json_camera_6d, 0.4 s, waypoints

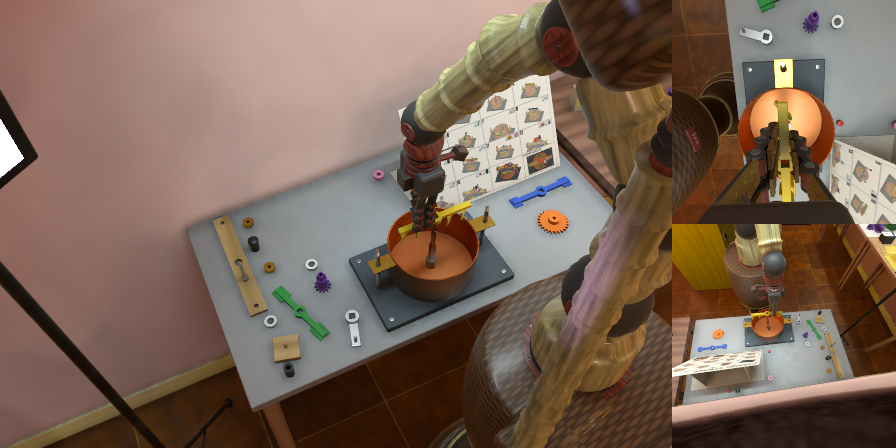R 176 -10 1308, 8 61 79, -40 -70 58, 12. Camera 2067, -7 -61 -79
{"arm": {"position": [0.176, -0.010, 1.308], "rotation": [-0.912, 0.362, -0.192, -0.402, -0.704, 0.585], "gripper": 0.012}}

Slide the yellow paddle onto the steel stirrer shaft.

{"arm": {"position": [0.179, 0.007, 1.333], "rotation": [-0.912, 0.363, -0.191, -0.403, -0.707, 0.581], "gripper": 0.003}}
